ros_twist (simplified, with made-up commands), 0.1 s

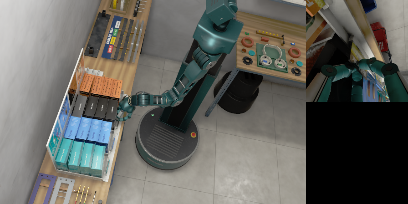R 414 -295 56, 44 -20 -88, 61 78 13, 0, tips 0 -5 152, 11 6 151, -7 4 152. Base. Camera 1152 6 1594, -52 -10 -85, -42 90 15

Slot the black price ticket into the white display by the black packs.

twist: {linear: {x: 0.011, y: -0.004, z: -0.004}, angular: {x: 0.00, y: 0.00, z: 0.00}}
gripper: {position: 0.000}
thumb: {thumb_x: 0.000, thumb_y: 0.000, thumb_z: 0.000}
index: {index_x: 0.000, index_y: 0.000, index_z: 0.000}
middle: {middle_x: 0.000, middle_y: 0.000, middle_z: 0.000}
cmd_vel: {linear: {x: 0.000, y: 0.000}, angular: {z: 0.00}}
